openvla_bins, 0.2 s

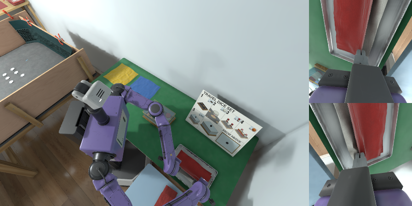R 286 508 974, 26 28 92, 59 -80 8, 2. L 144 410 1044, 25 28 93, -60 80 -8, 2. Base. Camera 1146, -4 -54 -84

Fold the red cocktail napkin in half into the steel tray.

125 133 128 128 128 128 0 125 132 129 128 128 128 5 128 128 128
